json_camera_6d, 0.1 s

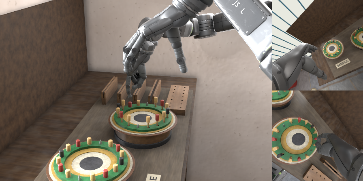R 31 -8 1218, 39 85 36, -92 34 18, 0, tips 33 78 94, 30 107 122, 5 40 64, -10 37 59, -22 37 55. L 45 -54 716, 1 92 39, 98 8 -20, 96, tips 15 12 123, 21 -106 124, 4 -106 125, -13 -107 122, -28 -104 102. Base. Camera 620, 0 -92 -39
{"right": {"position": [0.031, -0.008, 1.218], "rotation": [-0.033, 0.404, -0.914, -0.922, 0.341, 0.184], "gripper": 0.000, "thumb": [0.033, 0.078, 0.094], "index": [0.030, 0.107, 0.122], "middle": [0.005, 0.040, 0.064], "ring": [-0.010, 0.037, 0.059], "little": [-0.022, 0.037, 0.055]}, "left": {"position": [0.045, -0.054, 0.716], "rotation": [0.212, -0.381, 0.900, 0.977, 0.078, -0.197], "gripper": 0.096, "thumb": [0.015, 0.012, 0.123], "index": [0.021, -0.106, 0.124], "middle": [0.004, -0.106, 0.125], "ring": [-0.013, -0.107, 0.122], "little": [-0.028, -0.104, 0.102]}, "base": [0.000, 0.000, 0.000]}

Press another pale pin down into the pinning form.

{"right": {"position": [0.019, -0.012, 1.203], "rotation": [-0.033, 0.405, -0.914, -0.921, 0.343, 0.185], "gripper": 0.000, "thumb": [0.033, 0.078, 0.094], "index": [0.029, 0.109, 0.122], "middle": [0.005, 0.040, 0.064], "ring": [-0.010, 0.037, 0.059], "little": [-0.022, 0.037, 0.055]}, "left": {"position": [0.045, -0.054, 0.716], "rotation": [0.212, -0.381, 0.900, 0.977, 0.078, -0.197], "gripper": 0.096, "thumb": [0.015, 0.012, 0.123], "index": [0.021, -0.106, 0.124], "middle": [0.004, -0.106, 0.125], "ring": [-0.013, -0.107, 0.122], "little": [-0.028, -0.104, 0.102]}, "base": [0.000, 0.000, 0.000]}
